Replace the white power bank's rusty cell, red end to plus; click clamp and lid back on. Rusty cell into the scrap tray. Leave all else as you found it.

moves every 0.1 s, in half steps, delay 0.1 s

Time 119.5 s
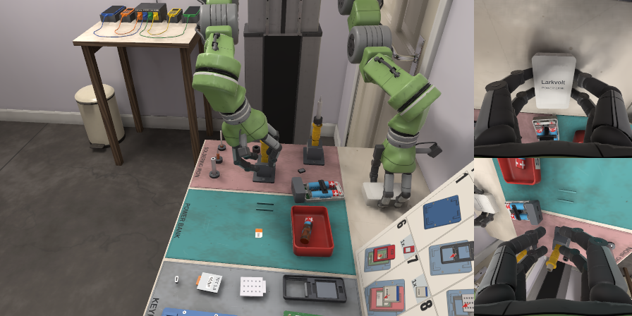C537 R509621414535591520406535503020t518482647i518518646m482518646r482482646e486565479 L582644409500600500494500400052t518534646i518466646m482466646r482534646e583583487

L500494502t500454477i500561462m500561462r500439462
L500476502t500457479i500559465m500559465r500442465
L496454504t500458481i500558467m500558467r500443467
L484438505496498500500t500460482i500556469m500557469r500444469
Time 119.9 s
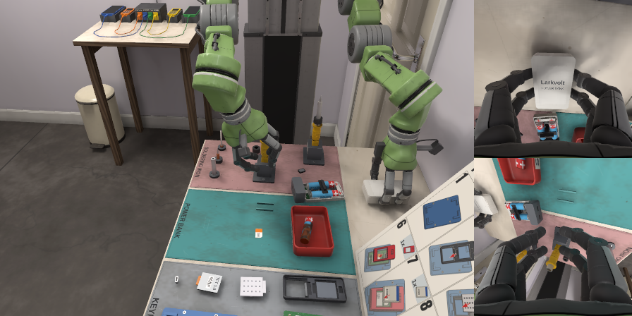C537 R509621414535591521406535503020t518482647i518518646m482518646r482482646e486565479 L582639409500600500494500400051t518533645i518466646m482466645r482533646e583582487

L466434508492496502500t500460483i500556470m500556470r500445470
L429450514486494503500t500461483i500555471m500555471r500446471
L397472521482490503500
L383496520496488502500
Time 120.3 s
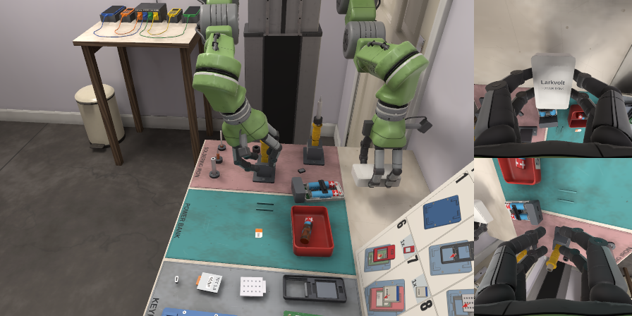C537 R509621414535591521406535503020t518482647i518518646m482518646r482482646e486565479 L568629411499599490499490401052t518533645i518466646m482466646r482534646e578582493

L387512518512490501500
L411518512516492499500
L441514509512494499500
L470506506508498500500
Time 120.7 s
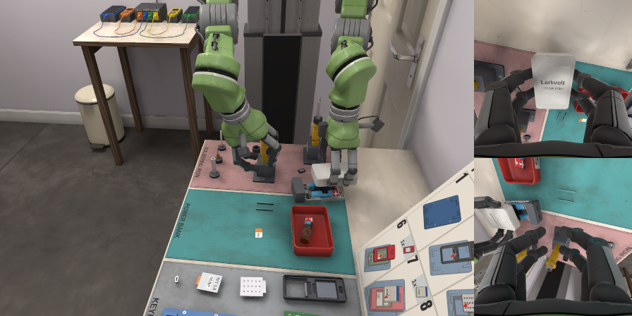C537 R509621414535591521406535503020t518482647i518518646m482518646r482482646e486565479 L549632414501600498506498400052t518533645i518466646m482466646r482533646e570578489

L488500505
hold
L500498502
hold
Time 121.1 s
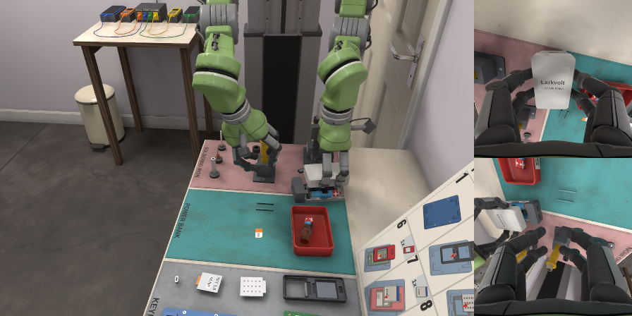C537 R509621414535591520406535503020t518482647i518518646m482518646r482482646e486565479 L547633414500600500506500400052t518533645i518466646m482466646r482533646e569578488

hold
hold
hold
hold
